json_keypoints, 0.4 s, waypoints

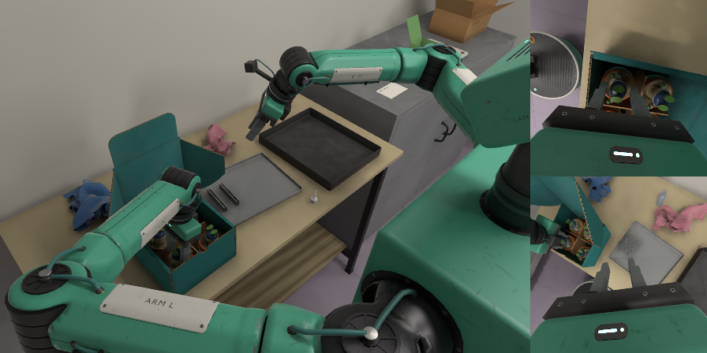R 641 -85 310, 34 33 -88, 65 -76 -3, 35. L 586 202 105, -1 15 -99, 100 7 0, 43. Base. Camera 31 467 906, 52 -52 -68, -68 -74 4
{"right": {"points": [600.1, -124.3, 415.6, 623.1, -64.1, 310.7, 659.0, -105.8, 309.1]}, "left": {"points": [588.0, 183.3, 223.3, 617.7, 204.0, 104.6, 554.6, 199.7, 104.9]}, "base": [0.0, 0.0, 0.000]}

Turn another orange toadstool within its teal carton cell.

{"right": {"points": [600.2, -124.4, 415.5, 623.2, -64.2, 310.6, 659.1, -105.8, 309.0]}, "left": {"points": [586.7, 185.5, 206.3, 616.7, 206.2, 87.7, 553.5, 201.8, 87.8]}}
